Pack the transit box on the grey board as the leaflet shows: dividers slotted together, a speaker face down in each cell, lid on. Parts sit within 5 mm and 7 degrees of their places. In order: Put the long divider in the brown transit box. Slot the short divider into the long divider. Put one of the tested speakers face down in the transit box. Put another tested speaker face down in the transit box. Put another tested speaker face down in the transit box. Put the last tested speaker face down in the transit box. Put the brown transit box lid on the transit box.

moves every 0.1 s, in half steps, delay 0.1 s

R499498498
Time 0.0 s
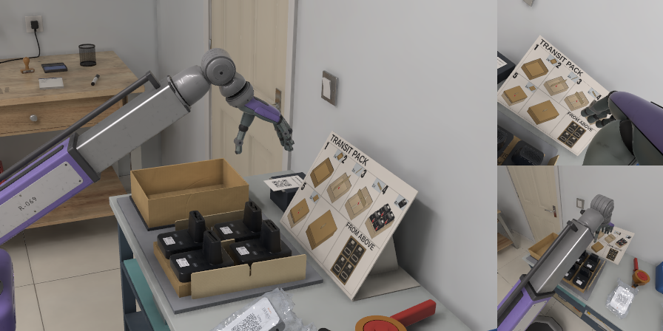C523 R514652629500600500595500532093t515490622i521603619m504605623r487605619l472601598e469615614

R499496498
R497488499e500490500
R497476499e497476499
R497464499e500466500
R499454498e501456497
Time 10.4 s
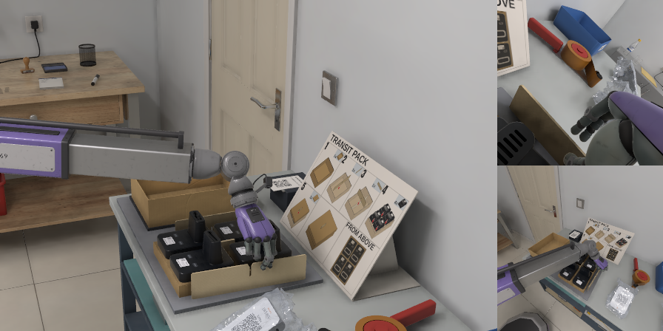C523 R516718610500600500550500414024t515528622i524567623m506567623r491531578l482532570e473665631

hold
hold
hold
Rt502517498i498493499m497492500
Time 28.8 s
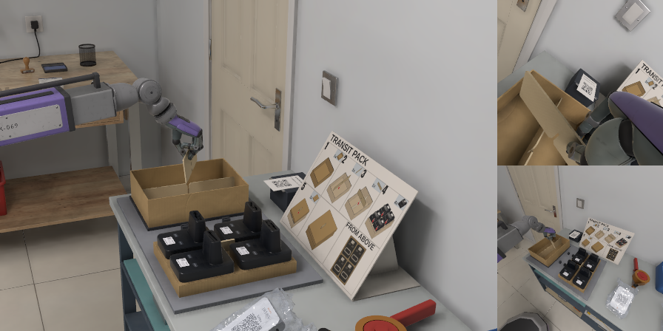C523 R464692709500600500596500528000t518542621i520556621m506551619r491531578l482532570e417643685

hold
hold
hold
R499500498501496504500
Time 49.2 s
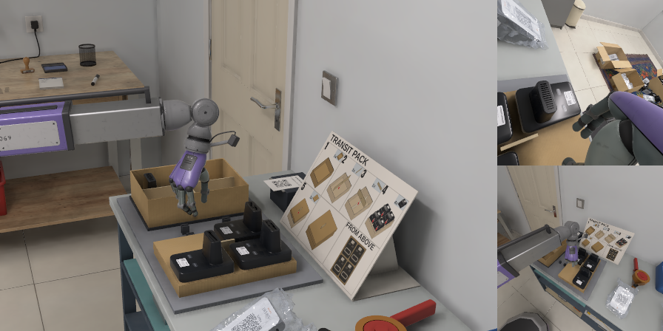C523 R478696634517596521439527426036t515522621i523573623m507573623r492531578l482532570e458641644

R534514427501566497500
R529514440501556497500
R520510452501544497500
R513506467502528499500
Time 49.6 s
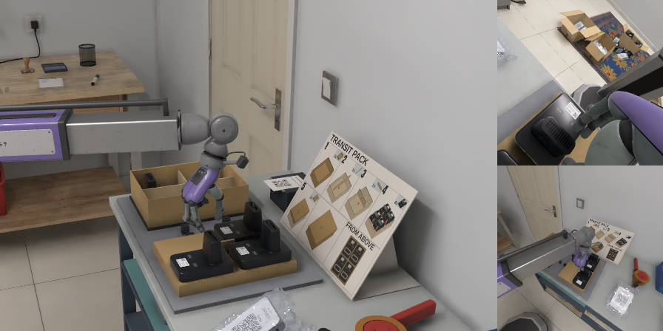C523 R484699622525596514416529454036t515522621i523573623m507573623r492531578l482532570e467643632

R507504480500516500500
hold
R499498498499502498500
R497498499
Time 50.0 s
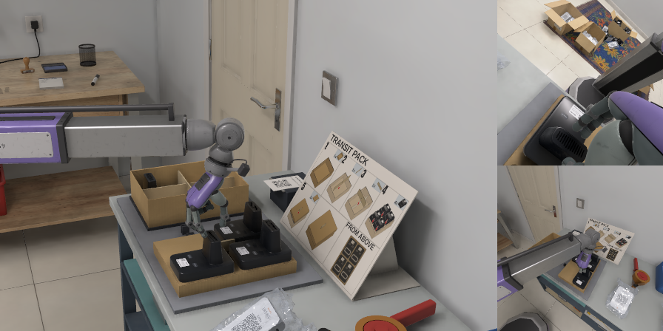C523 R486700619527596511412529463036t515522621i523573623m507573623r492531578l482532570e470645627

R497498499500500500500
Rt500497501i500502500m500503500
R500502500t500495501i500505500m500506500
R498510501
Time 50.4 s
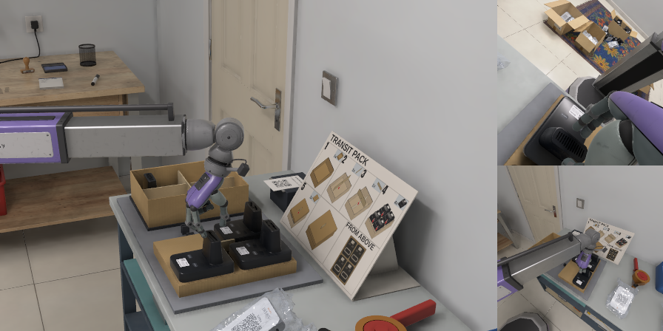C523 R486700619527596511412529463038t515521622i523574623m507574623r492531578l482532570e470645627

R498522501t500497500
R498532501
R500536500
R500536500
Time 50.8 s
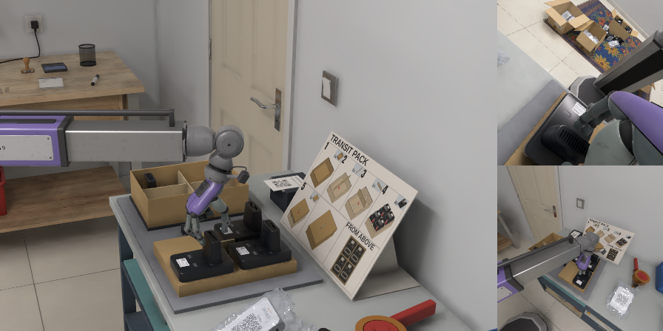C523 R486705619527596511412529463046t515517622i523578623m507578623r492531578l482532570e470648627

R498528501
R497518499
R497506499
hold
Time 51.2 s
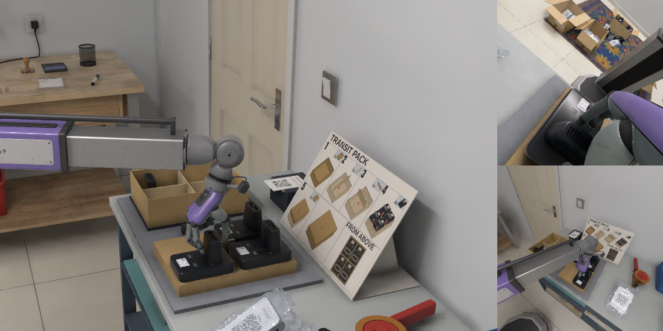C523 R486711619527596511412529463046t515517622i523578623m507579623r492531578l482532570e470654627

hold
Rt500504500i500497500m500496500
Rt500506500i500495500m500495500
Rm500495500
Rt500504500i500495500m500495500
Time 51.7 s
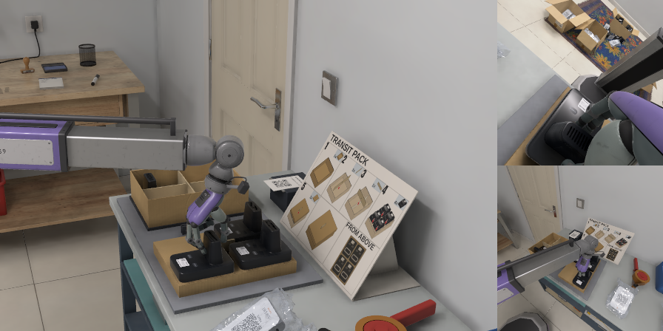C523 R486711619527596511412529463038t515522622i523574623m507574623r492531578l482532570e470654627

Rt500504500i500495500m500495500
Rt500504500i500495500m500495500
Rt500504500i500495500m500495500
Rt500500499i500498500m500499500
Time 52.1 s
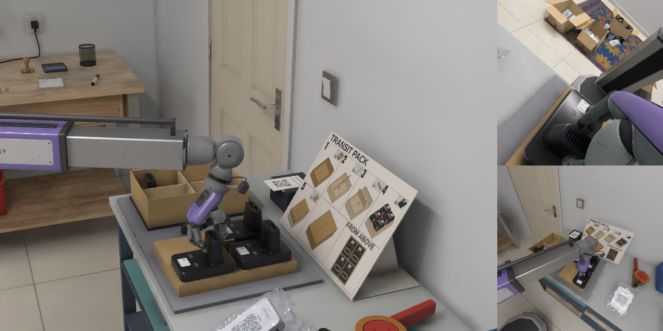C523 R486711619527596511412529463029t515525622i523570623m507570623r492531578l482532570e470654627

Rt501511497i500495499m499495498r500500498l500500499
Rt502523492i499490498m499489496r500499496l501499496
Rt503530488i498485496m499485494
Rr500499496l502499496
Rt503529488i498484496m499485494r500499496l502500496
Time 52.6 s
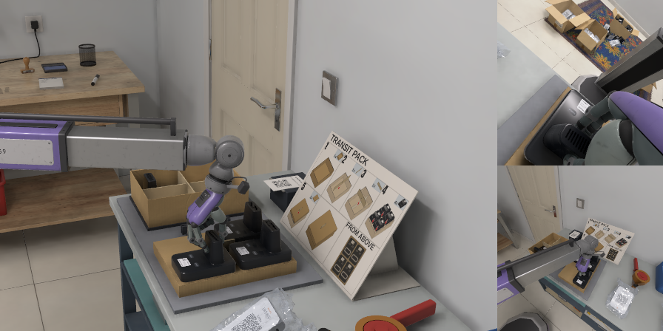C523 R486711619527596511412529463026t515527622i524568623m506568623r492530575l482532567e470654627

Rr500499496l501500496
R497494499r500499496l501499496
R497484499r500499496l500499496
R498466501500498500500m500485494r500499496
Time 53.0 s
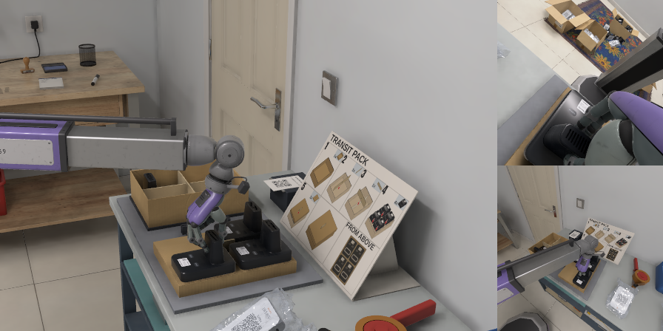C523 R486711619527596511412529463025t515528622i523568623m505568623r492529571l484531562e470654627

R495450504500494500500r500499496l500500498
R492438512500484500500r500500496l500501498
R485430523500472500500
R479434536498456501500
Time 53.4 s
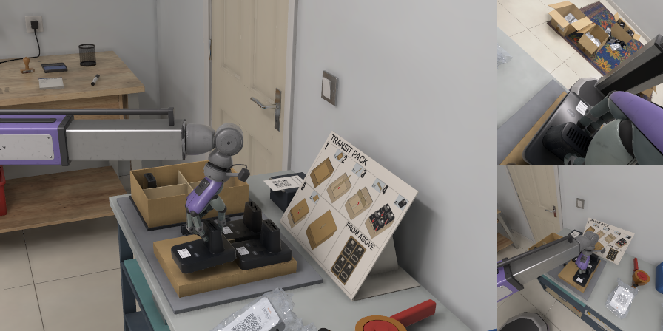C523 R485702620526596513414529458025t515529621i523568623m506568623r492528567l483531558e469646629

R473444547498442501500r500500497
R468454557497432503500
R467462560497428503500
R468470561496424501500
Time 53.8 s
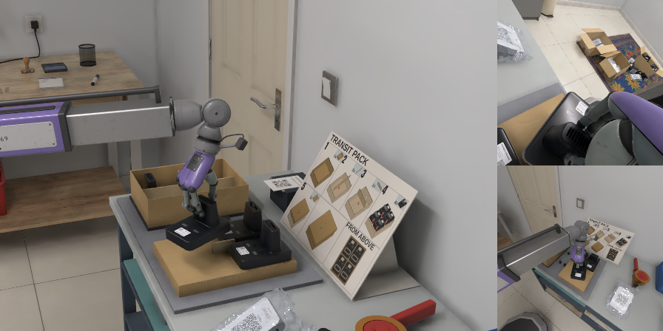C523 R479689631517596521441527424024t515529621i523568623m506568623r492528564l483531557e458635643

R467476564498422501500
R467482564498424501500
R467488564498424501500
R466492562497424499500
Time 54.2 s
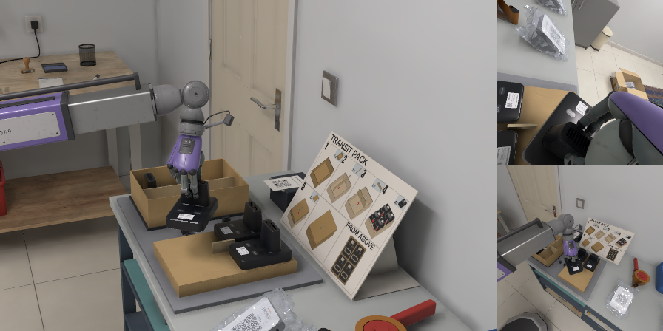C523 R472685645503597525490525404024t515529621i523568623m506568623r492528564l483531557e444633656

R466496562497424499500
R467498564497424499500
R467500566497424497500
R467500564499424496500
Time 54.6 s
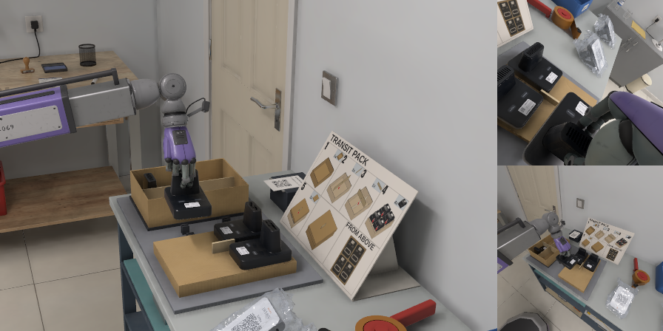C523 R466685657492597521536523410024t515529621i523568623m506568623r492528564l483531557e433633663

R464502563499426498500
R465502565499424498500
R465504567499424496500
R465506565500424496500
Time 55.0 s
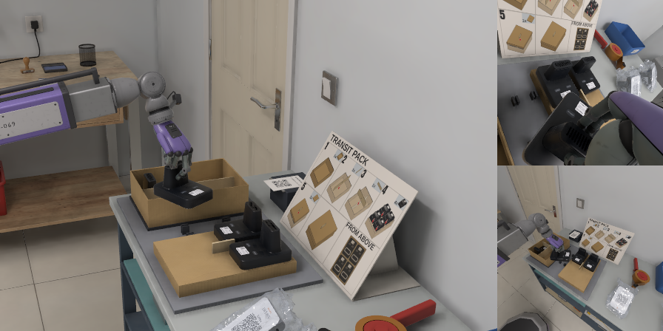C523 R459686671484598512579520441024t515529621i523568623m506568623r492528564l483531557e420635668

R465508565501422497500t503527489i498483496m500484494
R466510562501426497500
R466514562503426497500
R469514554503434497500
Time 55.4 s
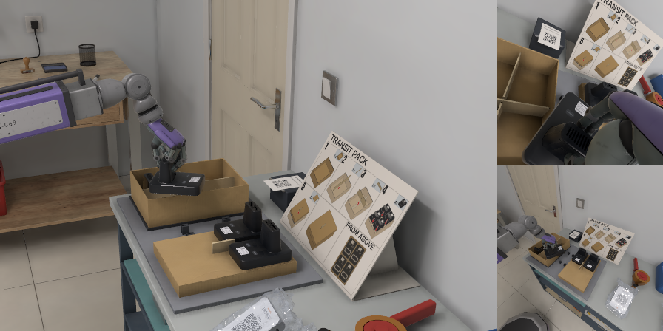C523 R452688684482598501598518492024t515529621i523568623m507568623r492528564l483531557e410637672

R473512547503444497500
R480508533502460499500
R488504519502474499500
R495502510503486501500
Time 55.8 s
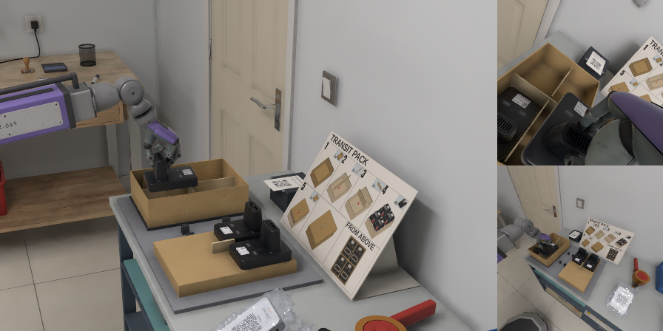C523 R446691694485599494593516533024t515529621i523568623m507568623r492528564l483531557e406640673

R497500503
hold
hold
R499502496
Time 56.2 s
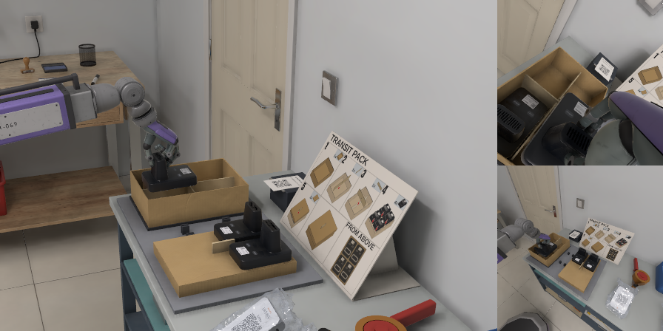C523 R446692696485599494591516537024t515529621i523568623m507568623r492528564l483531557e407640673

R500506496501502502500
R500514496501504502500
R500518496
R498520494
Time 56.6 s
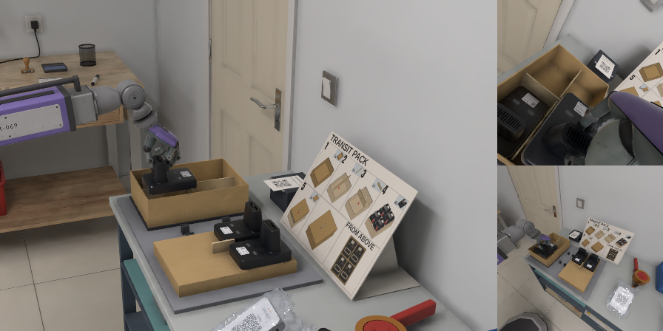C523 R446694695483598495592517535024t515529621i523568623m507568623r492528564l483531557e407642673

R495516493
R495516493
R498516494t504526489
R499518496
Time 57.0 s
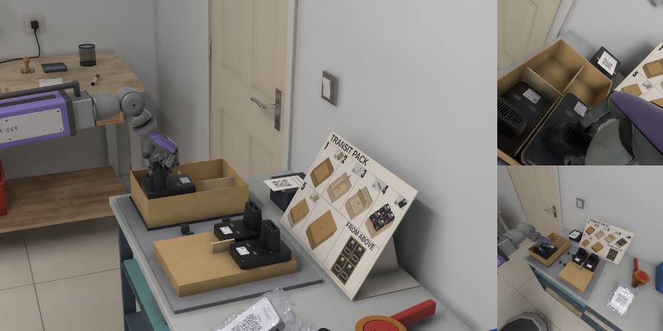C523 R445699694483598495592517535024t515529621i523568623m507568623r492528564l483531557e407645672

R499522496
R499536496
R499548498
R500554500
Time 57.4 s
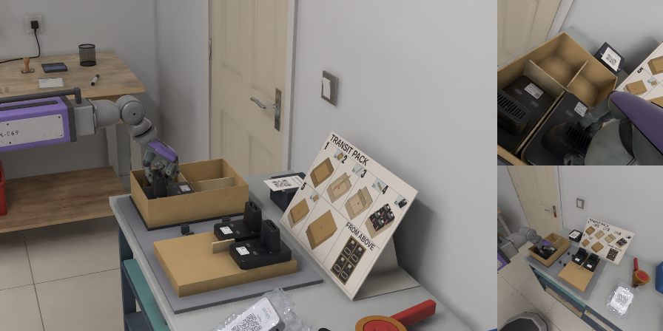C523 R445705694483598495592517535024t515529621i523568623m507568623r492528564l483531557e407650672

R500554500
R499544498
R499528498
R499514498
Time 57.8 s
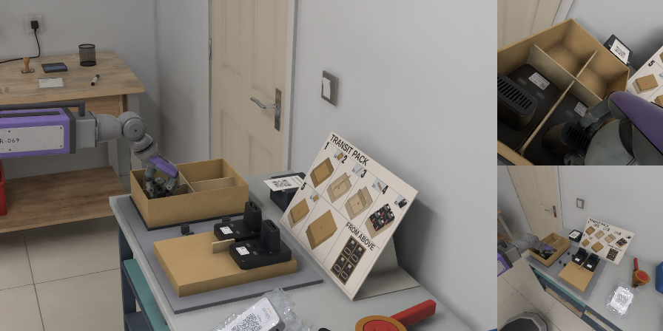C523 R445716694483598495592517535024t515529621i523568623m507568623r492528564l483531557e407659672

R499506498
R499502498
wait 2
Rt502513496i499491498m499492497r500500499
Rt500499500i500499500m500499500r500500501
R499496498i500501500m500501500r499500500
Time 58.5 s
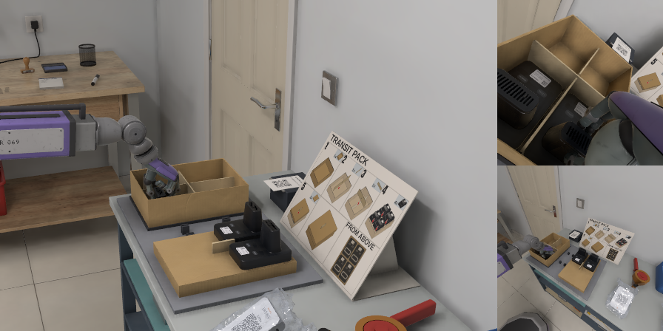C523 R445718694483598495592517535024t515528621i523568623m507568623r492528564l483531557e407661672

R499494498r500500499
Rt500500499i500501500m500501500r500500499
R499494498i500501500m500501500
R499490498t500496500i500505500m500504500r500500501
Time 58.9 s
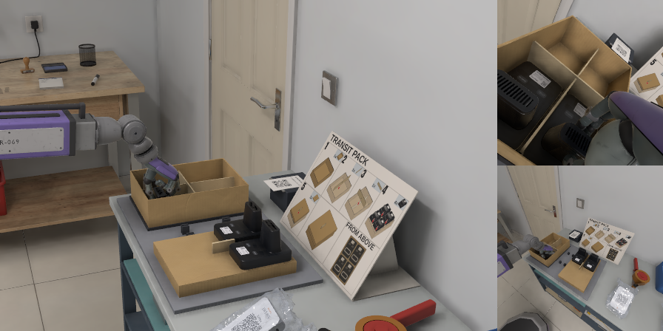C523 R445717694484599495592517535029t515526621i523570623m507570623r492528565l483531557e407661672

R499482498t500495501i500504500r500501506l499501504
R500464496500502500500t500497501i500502500l499500506
R502446495500506500500r499502509l500500510
R507434491499514503500m499500500r499502507l500501507
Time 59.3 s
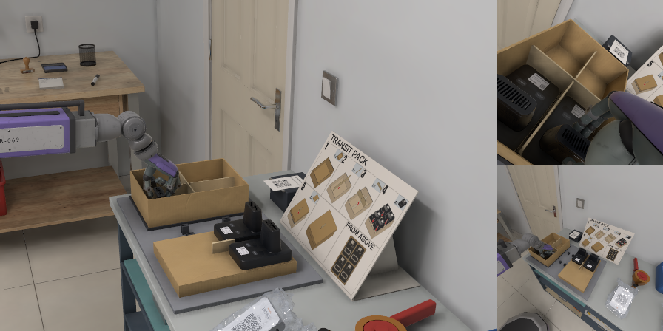C523 R445712694484599495592517534036t515522622i523573623m507573623r492529570l482531562e407655672

R512428487499524503500r499501503l500501504
R520434480499540503500r500501503l500501502
R528444472499552503500l500500502
R534456466500562504500
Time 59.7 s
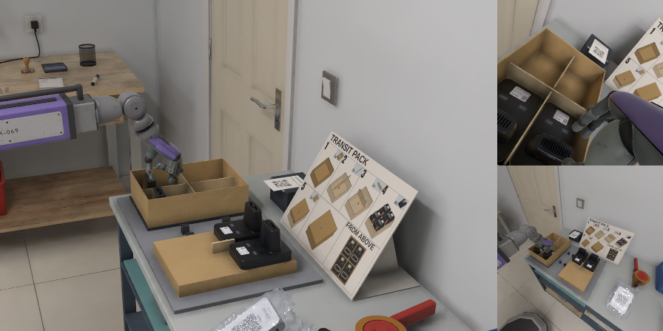C523 R449698691481598498597519513036t515522622i523573623m506573623r491531577l482532568e410644674

R535466463500568504500l500500503
R537472462500572504500
R537478462500572504500
R537484462501574504500
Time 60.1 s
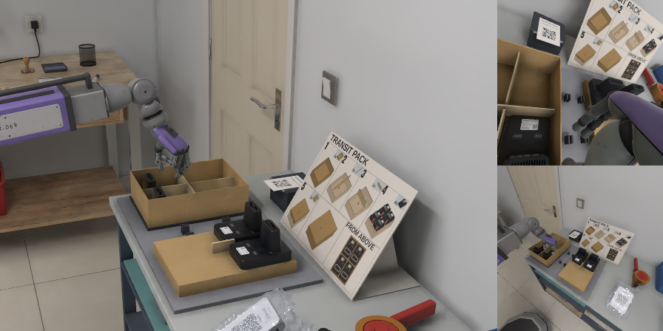C523 R456691684480598509592522467036t515522622i523573623m506573623r492531578l482532570e418639675

R537488462501574502500
R536494461501572502500
R536500461501572504500
R535504463501572504500
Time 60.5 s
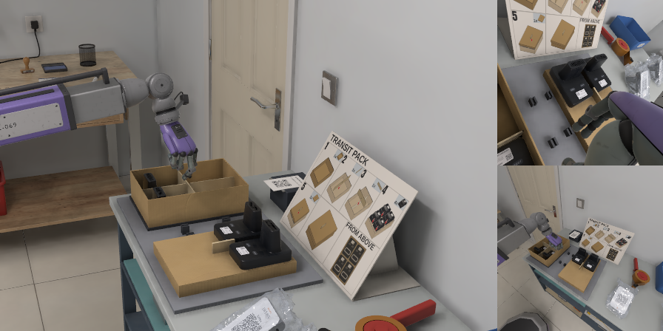C523 R463690678484597519567524429036t515522622i523573623m506573623r492531578l482532570e427637676

R535504463503572503500
R535506463503572501500
R533506464503572501500
R533508464503572501500
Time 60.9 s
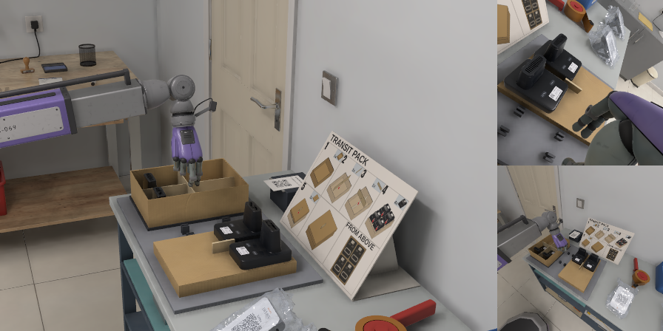C523 R472691670496596527515528405036t515522622i523573623m506573623r492531578l482532570e444637673

R533508464504572500500
R533510464504570500500
R533510464504572499500
R533512464504572499500
